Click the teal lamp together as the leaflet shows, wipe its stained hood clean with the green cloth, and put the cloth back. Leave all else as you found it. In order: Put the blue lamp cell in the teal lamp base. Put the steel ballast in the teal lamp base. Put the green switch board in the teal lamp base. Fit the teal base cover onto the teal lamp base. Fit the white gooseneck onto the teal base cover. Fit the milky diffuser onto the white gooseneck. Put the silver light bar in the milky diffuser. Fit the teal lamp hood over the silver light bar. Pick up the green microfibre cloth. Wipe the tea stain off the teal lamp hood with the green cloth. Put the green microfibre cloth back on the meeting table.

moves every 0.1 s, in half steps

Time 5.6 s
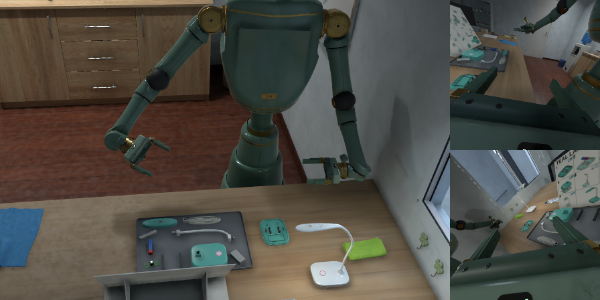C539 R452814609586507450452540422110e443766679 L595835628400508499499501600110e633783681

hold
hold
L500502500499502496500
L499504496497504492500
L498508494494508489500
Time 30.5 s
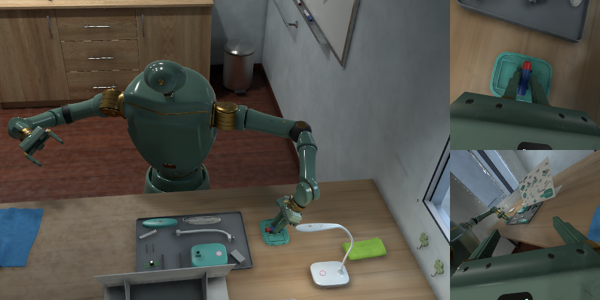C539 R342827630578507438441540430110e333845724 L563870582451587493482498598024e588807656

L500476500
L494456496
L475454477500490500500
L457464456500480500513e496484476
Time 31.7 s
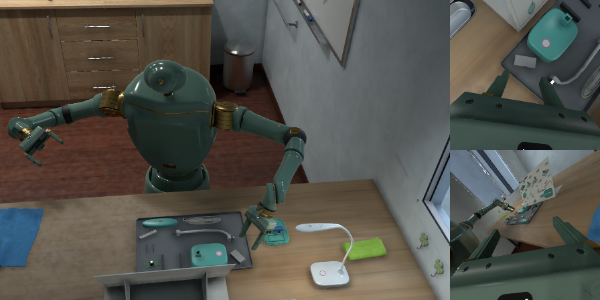C539 R342827630578507438441540430110e333845724 L535860552461587470438499578062e579801636

L480508479
L494502496
Le501494504
hold
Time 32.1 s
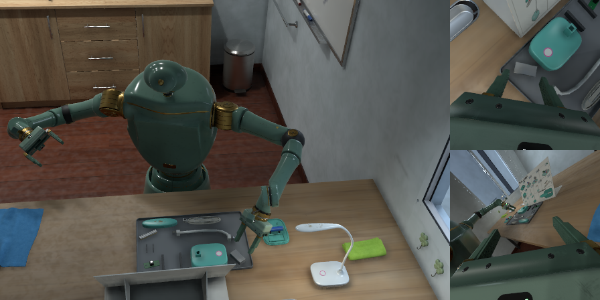C539 R342827630578507438441540430110e333845724 L532861550462587467434500575062e578801634

hold
hold
L500500500500498500500
hold
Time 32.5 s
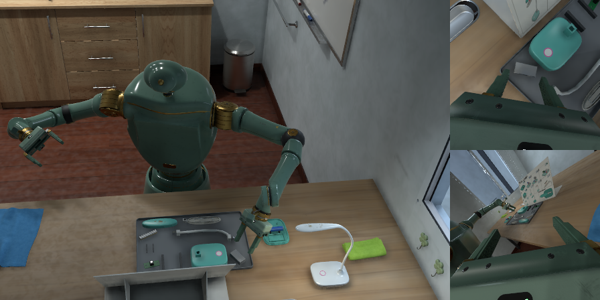C539 R342827630578507438441540430110e333845724 L532861550462587467434500575062e578801634

hold
hold
L492514494
L481530488502502499500
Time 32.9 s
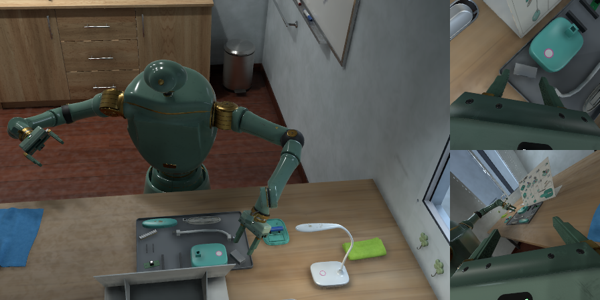C539 R342827630578507438441540430110e333845724 L531864549462587467434500575062e577801633

L478534485
L483532487
L489528493
L495524498
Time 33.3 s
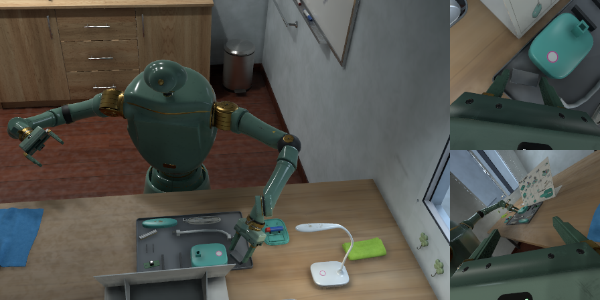C539 R342827630578507438441540430110e333845724 L528871546463587468434499575062e574804628

L497514499
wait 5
L501498502
hold
hold
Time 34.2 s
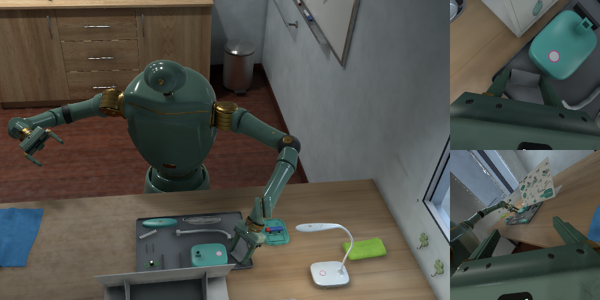C539 R342827630578507438441540430110e333845724 L528872546463587468434499575062e574804628

L500498500500500500479
hold
hold
hold
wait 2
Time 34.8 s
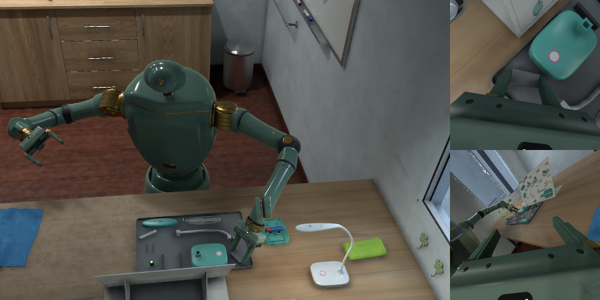C539 R342827630578507438441540430110e333845724 L528872546463587468434499575055e574804628

L501474502
L506454504500496500500
L523454517500484500500
L542466530501472502500
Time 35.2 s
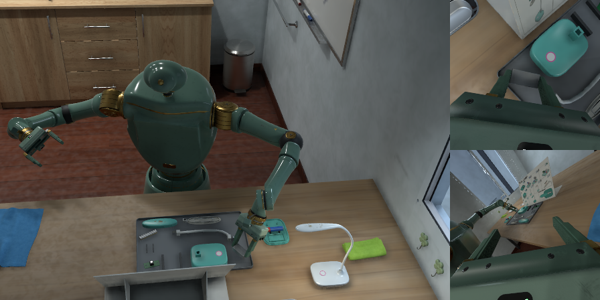C539 R341827630578507438441540430110e333845724 L531864549466587465428499569055e576802631

L555478536499460503500
L563488541498452501500
L566494544500450500500
L566496543500450500500
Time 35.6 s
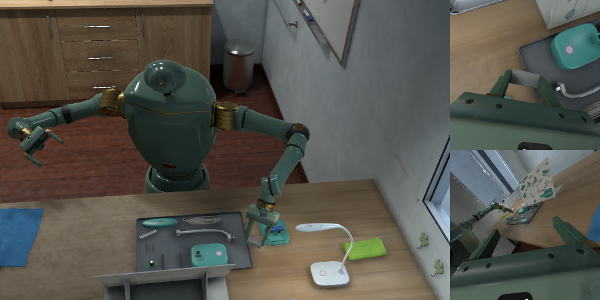C539 R342827630578507438441540430110e333845724 L545862558480587454408499539055e584803645

L564498543500450500500
L565500545500450500500
L565504545500450500500
L561506542500452500500
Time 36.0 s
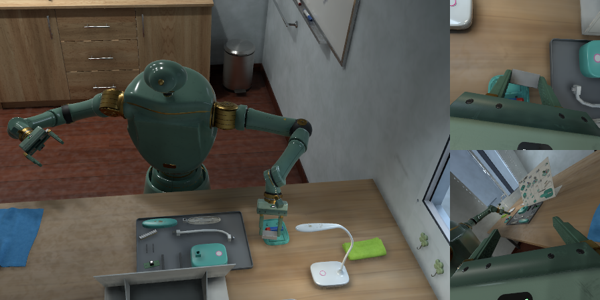C539 R342827630578507438441540430110e333845724 L559863567499587450400500502055e589806658

L553510536502460499500
L540512530501470497500
L523508517499482498500
L506500506500494500500
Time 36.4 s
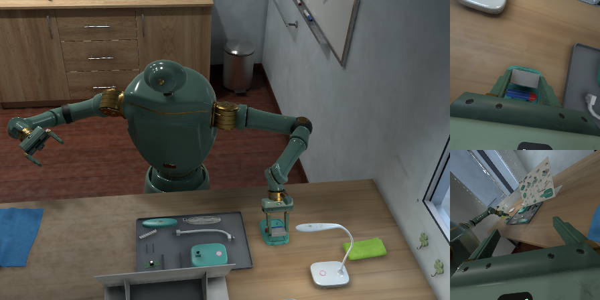C539 R342827630578507438441540430110e333845724 L566865572509587451402501482055e590808664

hold
L500498500
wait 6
L498498501
hold
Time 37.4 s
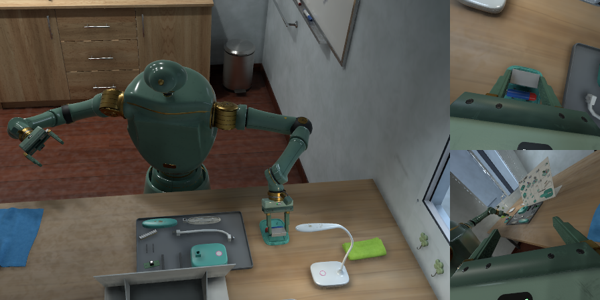C539 R342827630578507438441540430110e333845724 L566865572509587451402501483055e590808664

hold
hold
L497516503501498502500
L496532506502498506500
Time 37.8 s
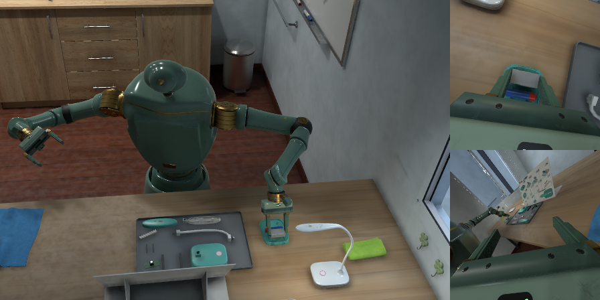C539 R342827630578507438441540430110e333845724 L566868572509587452402500482055e590808663

L497530503
L499518503
L499508503500500500500
hold
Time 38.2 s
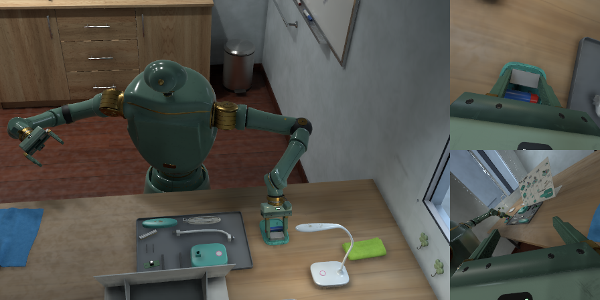C539 R342827630578507438441540430110e333845724 L565871573508588452402499482055e590808663

hold
L500500500500500500510
L500500500500500500508
hold
hold
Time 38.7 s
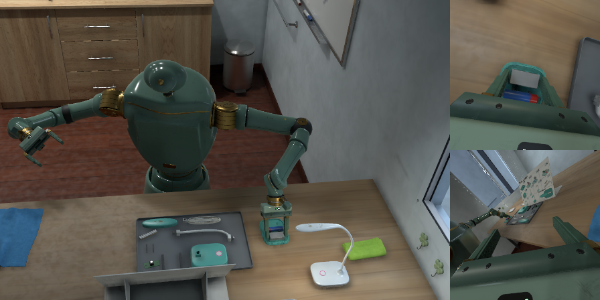C539 R342827630578507438441540430110e333845724 L565872573508588452402499482063e590808663

hold
hold
L498474501
L489452498
L456452488500498500500
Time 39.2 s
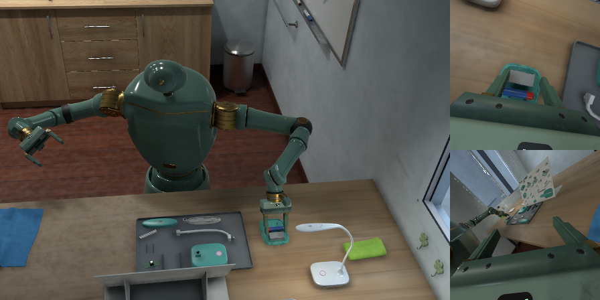C539 R342827630578507438441540430110e333845724 L563865572508587452402499481063e590807663

L422466478500496500492
L403478472e478472421
L399486472500498500485e470466415
L399488472500496500500e464468415
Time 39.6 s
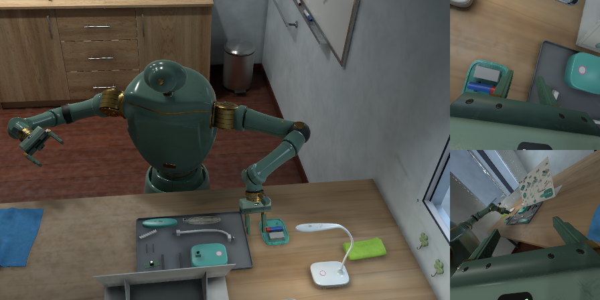C539 R342827630578507438441540430110e333845724 L542861566510588453402499479048e585802647

L399492472501496502493e455470414
L397492473
L398494474498496501492
L398496474
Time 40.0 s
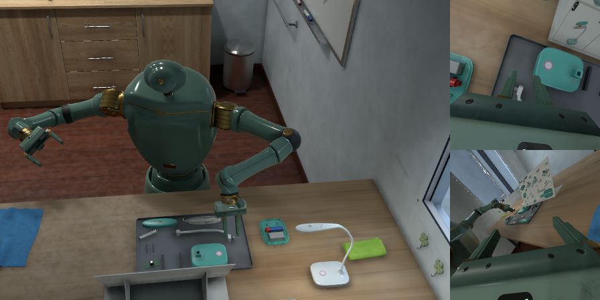C539 R342827630578507438441540430110e333845724 L520859560511587453403499476033e573796628

L399496472500498500493
L398496474500496500500
L398496474e414488437
L400498474499498503500e411490445
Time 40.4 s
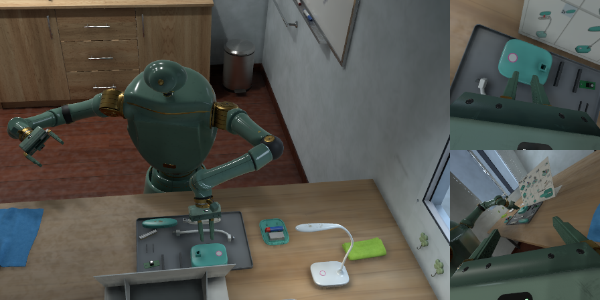C539 R342827630578507438441540430110e333845724 L497859553513587453404500473026e555794612

L399498472499496503500
L402500473500496500500
L400500474
L400500474498498501500
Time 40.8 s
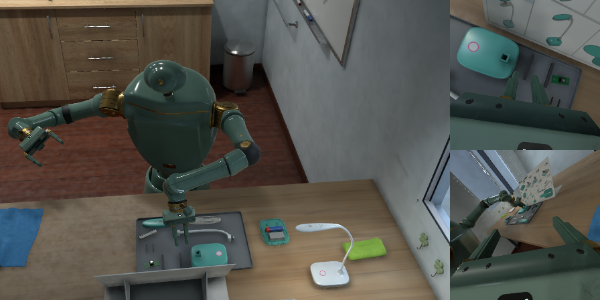C539 R341827630578507438441540430110e333845724 L475859547515587453405500470026e533794603

L402502473498496501500
L403504472500496500500
L408506473
L424506476498498501500
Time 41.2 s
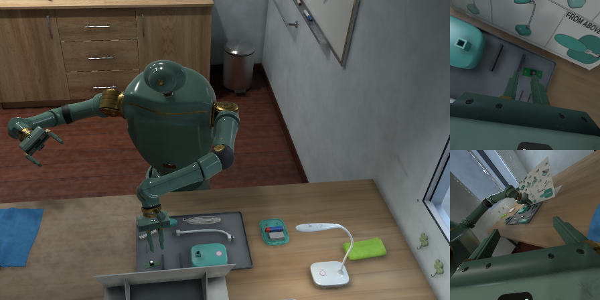C539 R341827630578507438441540430110e333845724 L454860541516587454405500467026e509797600

L445508481
L473504488
L494500496498500501500
hold
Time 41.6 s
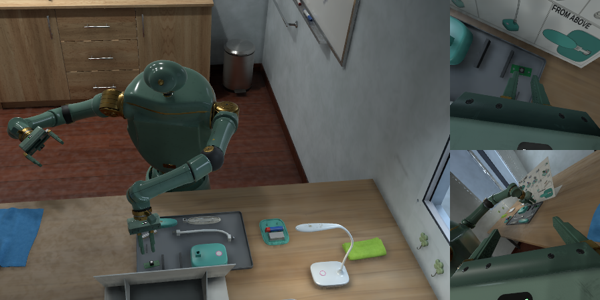C539 R342827630578507438441540430110e333845724 L448861539517587453406500466026e500800601

hold
hold
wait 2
L504498499
hold
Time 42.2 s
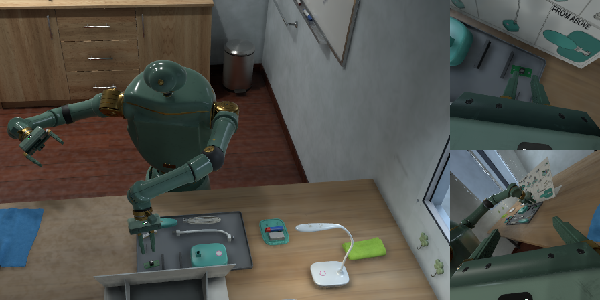C539 R341827630578507438441540430110e333845724 L449861539516587453406500467026e500800601

hold
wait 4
L506514494
L514530486499500498500
L514534486
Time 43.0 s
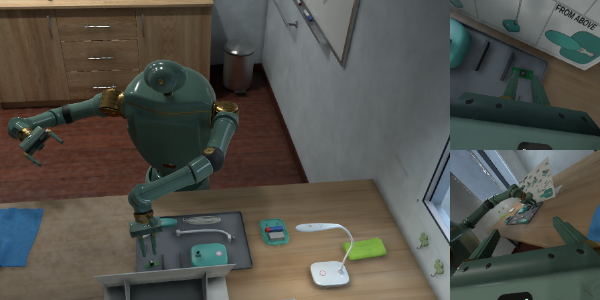C539 R341827630578507438441540430110e333845724 L450865537517587453406500467026e500802601

L511530488
L506526492500500500500
L503524497
L502514499
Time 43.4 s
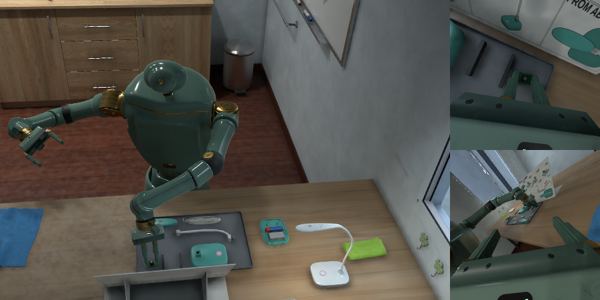C539 R341827630578507438441540430110e333845724 L452871535517587453406501467026e500806601

hold
hold
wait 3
L498498501
hold
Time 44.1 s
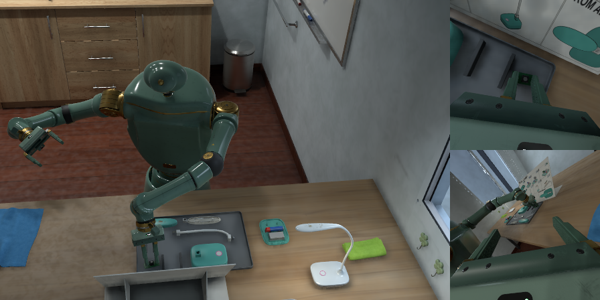C539 R341827630578507438441540430110e333845724 L451872535517587453406501467026e499807601

hold
L501498502
hold
L501498502500500500474
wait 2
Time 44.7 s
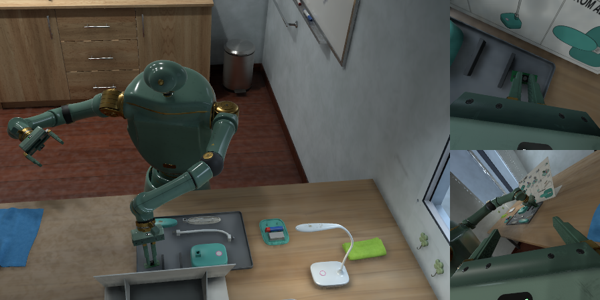C539 R341827630578507438441540430110e333845724 L451871535517587453406501467013e499807601

hold
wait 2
L500474500
L505450502
L529438515500502500500
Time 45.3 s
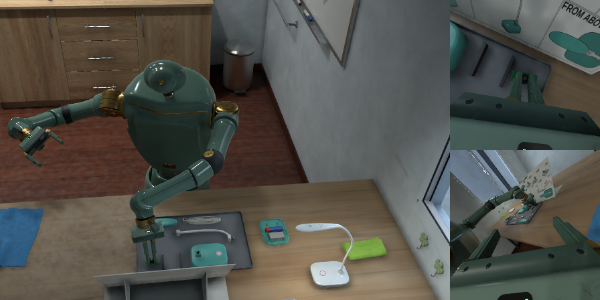C539 R341827630578507438441540430110e333845724 L452866535517587453406501467012e501803600

L554438528
L576448535502502499500
L585464542502502499500
L590476545500504500500
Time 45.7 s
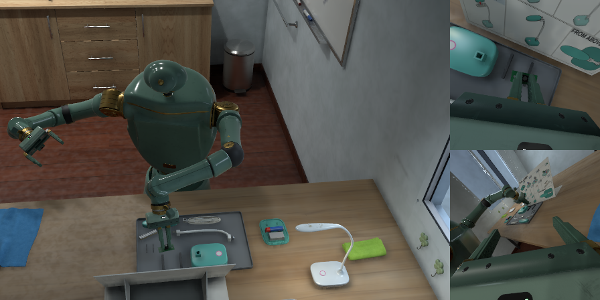C539 R341827630578507438441540430110e333845724 L467855543516587452405500469012e520793601

L592482546
L594486545501502497500
L594490545501504497500
L594494545
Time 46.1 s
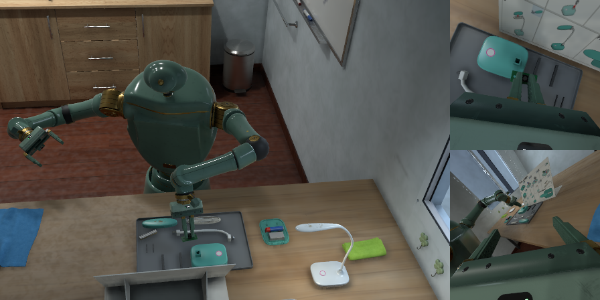C539 R341827630578507438441540430110e333845724 L487852553514586452404500472012e543790607

L594496545502502499500
L594498545502504499500
L594500545
L597502547499502498500e583508573
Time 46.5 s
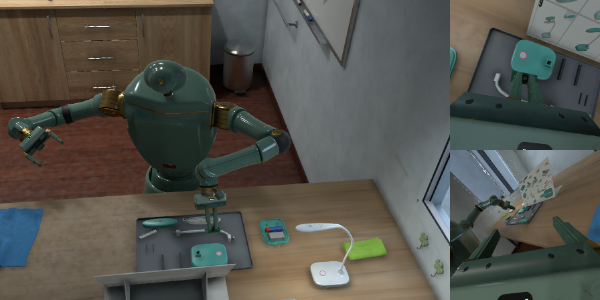C539 R341827630578507438441540430110e333845724 L507851563513587452403500474012e563791620

L597504547499504498500e580510582
L594506545e575524588
L595508547501502497500
L595510547501504497500
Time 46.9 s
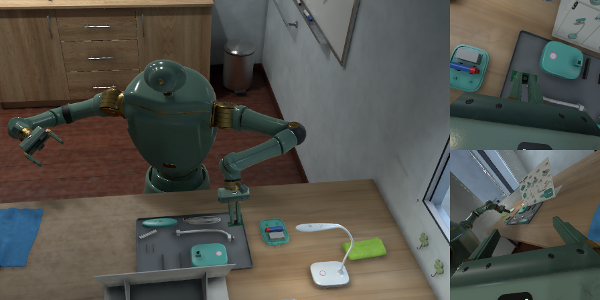C539 R342827630578507438441540430110e333845724 L528853573512587451403500477012e580796639

L594512545
L594516545499502498500
L592518546499502498500
L590524545501504497500
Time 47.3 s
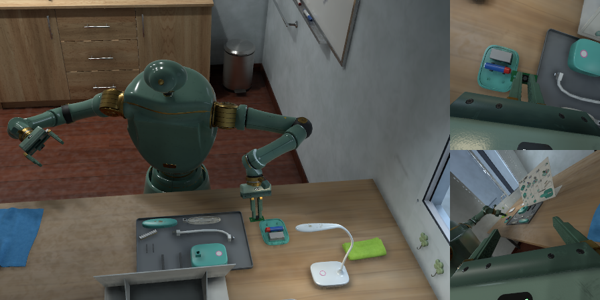C539 R342827630578507438441540430110e333845724 L548856583510586451402500480012e590807663

L582530541e506552595
L562534531
L539534520500500500500
L520522510
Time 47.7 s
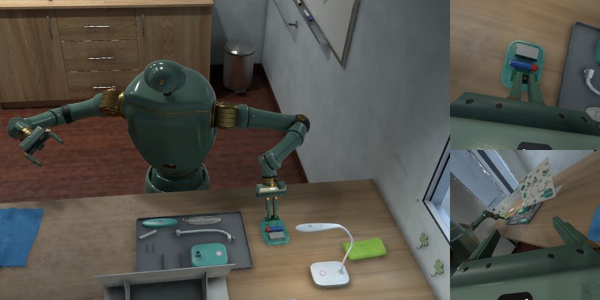C539 R342827630578507438441540430110e333845724 L561864590509587451402500482012e591816680

hold
L500500500
hold
hold
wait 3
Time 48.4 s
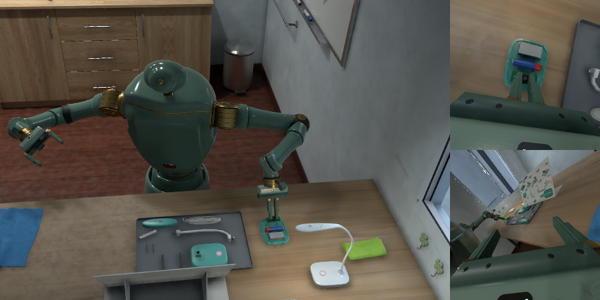C539 R342827630578507438441540430110e333845724 L562865590509587451402500482012e591816680

L499514503501502504500
L499528503503504508500
L498528501
L498520501
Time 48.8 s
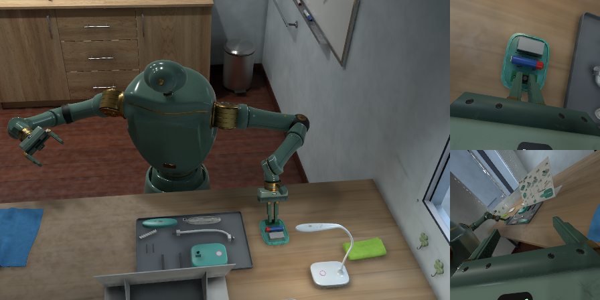C539 R342827630578507438441540430110e333845724 L562870590506587452401497483012e591816681

hold
L501502502
hold
hold
L500500500501500502510
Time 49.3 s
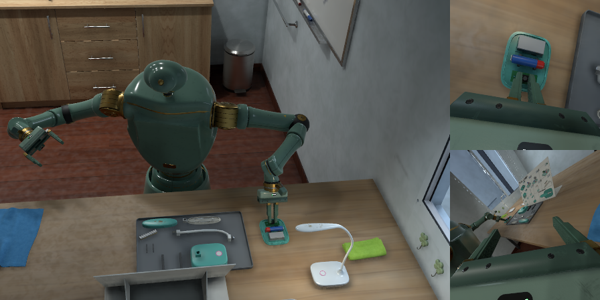C539 R342827630578507438441540430110e333845724 L562871590506587452401497483012e591816681

L500500500501500502508
hold
hold
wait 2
L498474501
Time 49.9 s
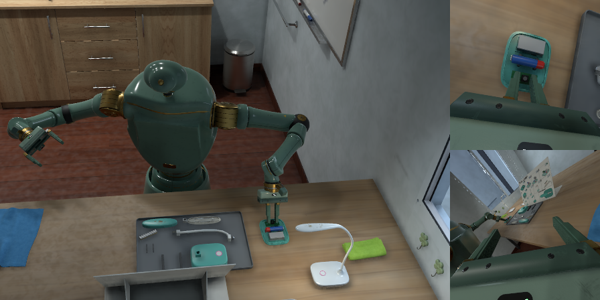C539 R342827630578507438441540430110e333845724 L562871590505588452401497483020e591816681

L493452498
L466450482
L438458462499502498512
L421468451
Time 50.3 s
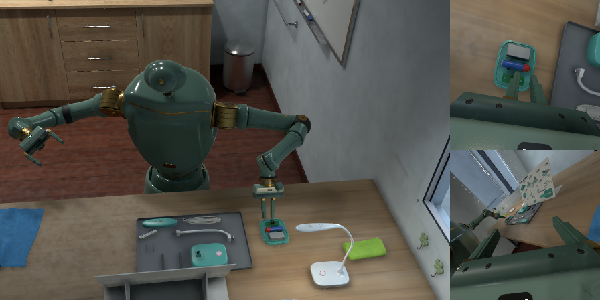C539 R342827630578507438441540430110e333845724 L555861586505587452401497484020e591812672

L417476451
L414480450498500501500
L414484450
L414486450e455452397
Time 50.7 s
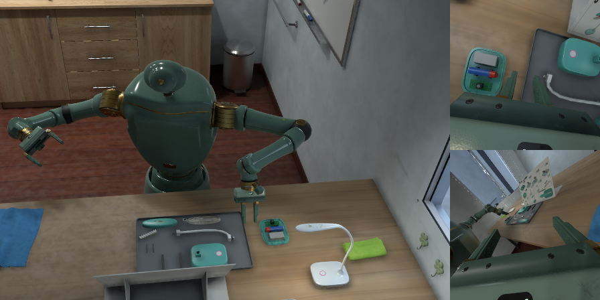C539 R342827630578507438441540430110e333845724 L536856574507587451401498484032e586801649

L413488450500502500500
L414488450497502499500
L414492450
L414492450
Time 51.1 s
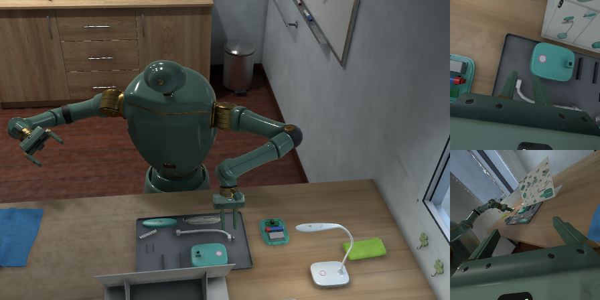C539 R342827630578507438441540430110e333845724 L517854563508587451401499484032e572793628

L414494450500502500500
L417496451e425484437
L422498453
L437502461
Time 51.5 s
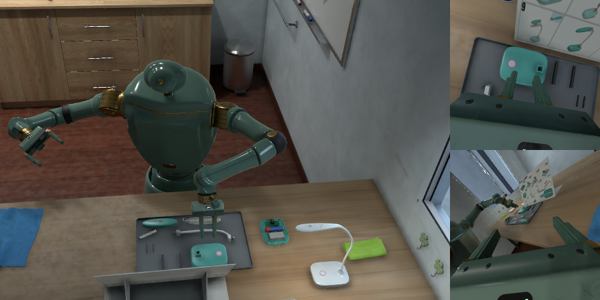C539 R342827630578507438441540430110e333845724 L499854552508587451401500484032e555790614

L455508467497502499500
L477506483
L494500496498500501500
hold
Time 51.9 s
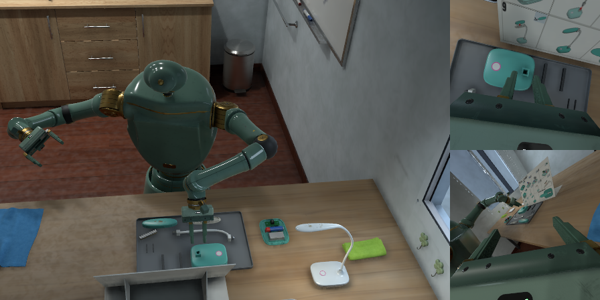C539 R341827630578507438441540430110e333845724 L493855547508586450401501485032e548791609

hold
hold
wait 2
L503498501
hold
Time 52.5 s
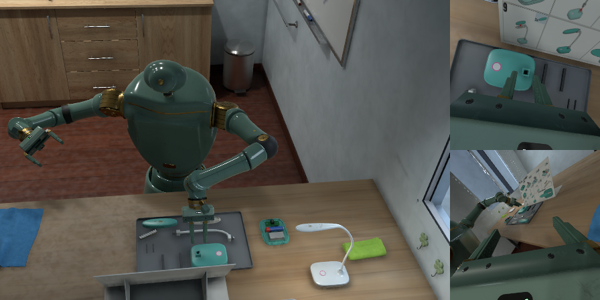C539 R341827630578507438441540430110e333845724 L493855547508586450401500485032e549791610

hold
hold
L500500500
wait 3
L499516492502500499500
L498532484503500501500
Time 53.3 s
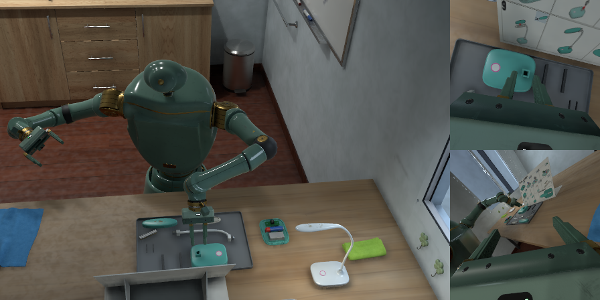C539 R341827630578507438441540430110e333845724 L493857546508587451401501485032e548792609

L498536482503500501500
L499530485
L499526492
L501524496
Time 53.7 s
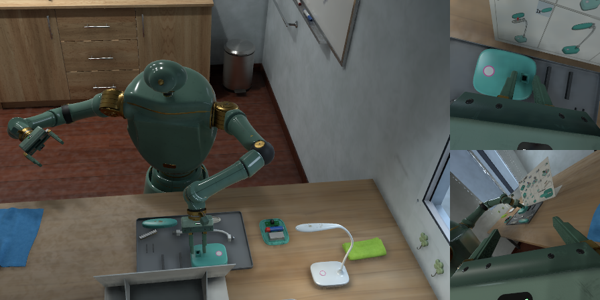C539 R341827630578507438441540430110e333845724 L493864543508587452401500485032e546796607

L502516499
hold
hold
hold
hold
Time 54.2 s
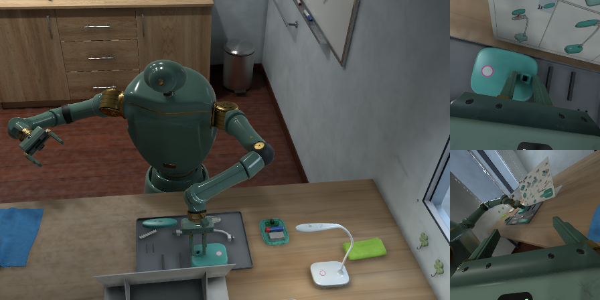C539 R341827630578507438441540430110e333845724 L493866543508587452401500485032e546798607

L500498500500500500475
hold
hold
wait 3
L503474501
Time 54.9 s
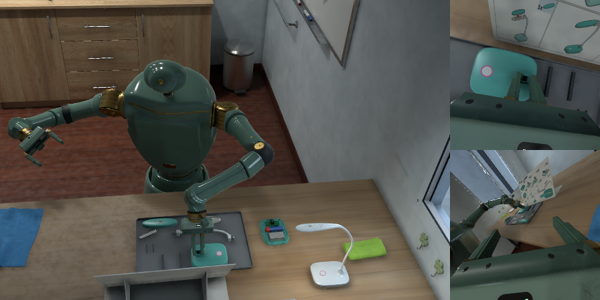C539 R341827630578507438441540430110e333845724 L493866543508587452401500485018e546798607

L508450504500498500500
L527448512500484500500
L549458519500470500500
L568468525500460500500
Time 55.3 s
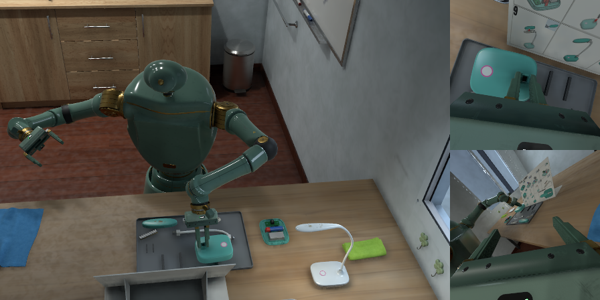C539 R341827630578507438441540430110e333845724 L499856545513587453404500473018e549792610

L578474528500452500500
L578478530502448499500e524476521
L578482530502446499500e519478519
L579486532499448498500e522484520
